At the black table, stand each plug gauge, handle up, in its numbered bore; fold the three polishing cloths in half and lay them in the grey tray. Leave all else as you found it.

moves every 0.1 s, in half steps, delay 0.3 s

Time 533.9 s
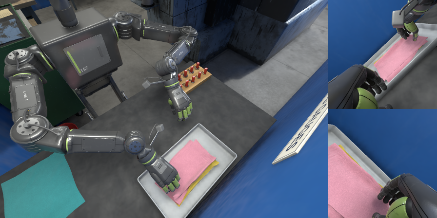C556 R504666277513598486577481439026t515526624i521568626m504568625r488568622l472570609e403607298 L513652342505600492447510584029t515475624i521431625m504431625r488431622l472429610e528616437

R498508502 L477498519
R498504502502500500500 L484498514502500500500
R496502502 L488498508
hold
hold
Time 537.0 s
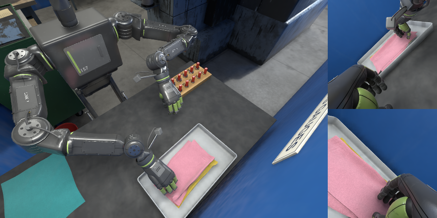C556 R501671276512598486577482439026t516527624i521568626m504568625r488568622l472570609e402609298 L504652350504600496447506585029t515475624i521431625m504431625r488431622l472429610e528616439

hold
Rt498498500 L498498496500502500500t500512500i500488500m500488500r500489500l500488500
Rt498497500 L500498492500506500500t500515500i500485500m500485500r500485500l501487500
R498498500 L504496486498512500500r500489500
L507496480496518500500r500494499l500494499
L509498476494522500500
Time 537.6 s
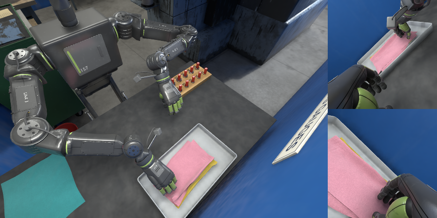C556 R501670276512598486577482439025t515528625i521568626m504568625r488568622l472570609e401609298 L504652350504600496448506585041t515481624i521425626m504425625r488425622l472422610e528616439

R498500500 L513498470494526500500
L515498464494532500500r500499500
R496498500 L515496458492534500500
Rt500498500 L517496456492536500500
R496500500 L517496456492536500500
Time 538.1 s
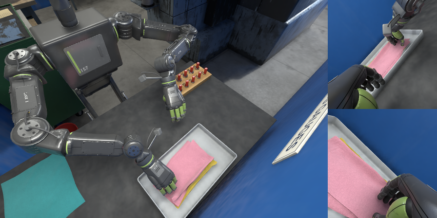C556 R501670276512598486577482439026t514526625i521568626m504568625r488568622l472570609e401609298 L507652343502600491466509594059t515490624i521417625m504416625r488416621l472413609e528616440

L517496458492536500500
Rt500498500 L517498458492536500500
R498498500 L517498456492536500500
L519498457492536500500
L517498458492536500500
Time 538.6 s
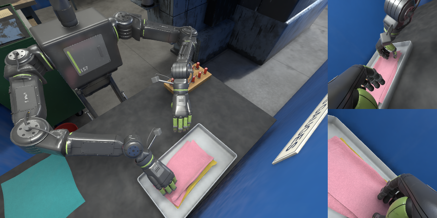C556 R501671276512598486577482439026t515526624i521568626m504568625r488568622l472570609e401609298 L512652331497599485500515599059t515490624i521417625m504416625r488416621l472413609e528616437

Rt500499500 L515502458492538498500
R496498502 L515508460492536498500
L513516462494536498500
L509526466494534498500
L503532470494530500500
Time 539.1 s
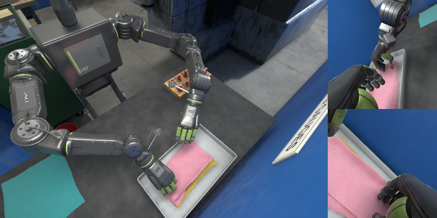C556 R501670276512598486577482439027t515526624i521568626m504568625r488568622l472570609e401609298 L518653319490598480534522592059t515490624i521417625m504416625r488416621l472413609e526619425

L499534478496518500500
L498530484e485506472
Rt501499501 L498524490e490504484
L498518492e492502486
Rt501500501 L498514496e492506490
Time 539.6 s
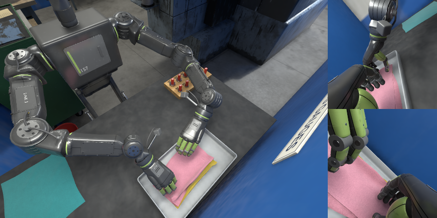C556 R501670276512598486577482439027t515526624i521568626m504568625r488568622l472570609e401609298 L519661310485597479555526579059t515490624i521417625m504416625r488416621l472413609e520624409

L498504498
hold
Rt500499500 L498498500
hold
hold
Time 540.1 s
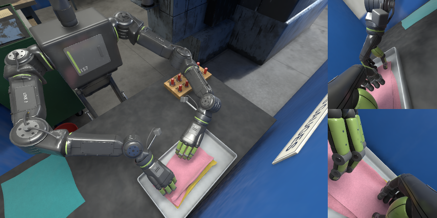C556 R501670276512598486577482439026t515526625i521568626m504568625r488568622l472570609e401609298 L519665308485597479555526580059t515490624i521417625m504416625r488416621l472413609e519625407

L498500502
L498502502
L498506502
Rt500499500 L496508502
L496510502
L498512502
L498510504
